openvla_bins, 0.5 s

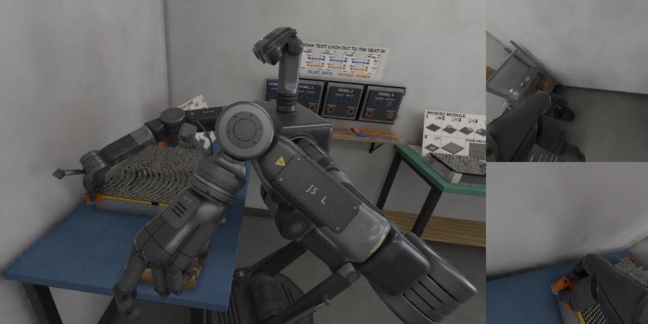R -582 132 984, -15 88 46, -59 -45 67, 1, tips 15 34 124, 16 56 125, 6 45 63, -10 43 56, -22 42 51. L -99 161 350, -7 90 44, 72 -26 64, 95, tips 15 8 124, 24 -101 126, 7 -101 125, -10 -40 66, -22 -39 60. Base. Camera 651, 7 -89 -44

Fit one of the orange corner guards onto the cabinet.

128 128 128 128 128 128 15 127 120 130 127 137 130 128 128 128 128 128 128 128 128 128 128 128 128 128 128 128 250 128 128 128 128 128 128 128 128 128 128 128 128 128 128 128 128 128 128
